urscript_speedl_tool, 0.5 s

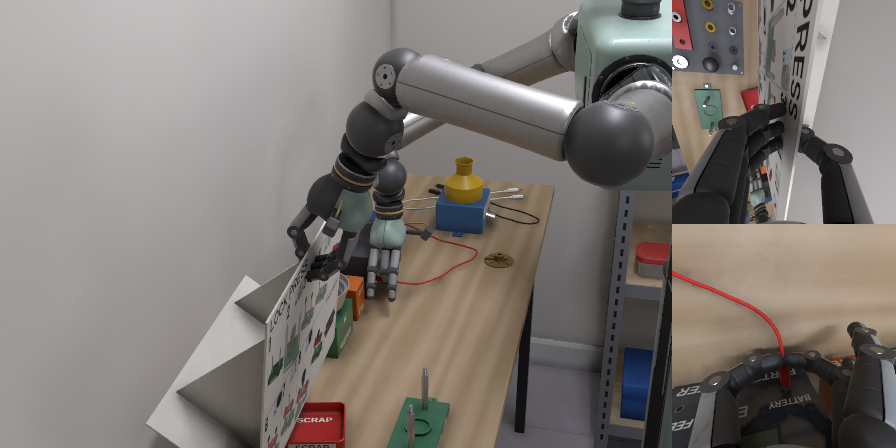R 79 1022 1773, 0 98 -18, -29 -17 -94, 0, tips 0 -10 129, 23 78 145, 0 7 131, -23 78 145. L -58 657 1205, -40 91 11, -88 -41 22, 0, tips 0 10 145, 23 -6 146, 0 -6 146, -23 -6 146. Base. Camera 1056, -2 44 90, 100 4 0

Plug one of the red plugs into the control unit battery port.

speedl(in_tool([-0.023, 0.002, -0.012, -0.01, -0.14, -0.01]), a=5) # right
rq_move(255) # right
set_thumb([0.000, 0.002, -0.001]) # right
set_index([0.000, 0.000, 0.000]) # right
set_middle([0.000, -0.002, -0.001]) # right
set_ring([0.000, 0.000, 0.000]) # right
speedl(in_tool([0.000, 0.000, 0.000, 0.00, 0.00, 0.00]), a=5) # left
rq_move(255) # left
set_thumb([0.000, 0.000, 0.000]) # left
set_index([0.000, 0.000, 0.000]) # left
set_middle([0.000, 0.000, 0.000]) # left
set_ring([0.000, 0.000, 0.000]) # left
set_base([0.000, 0.000, 0.000])
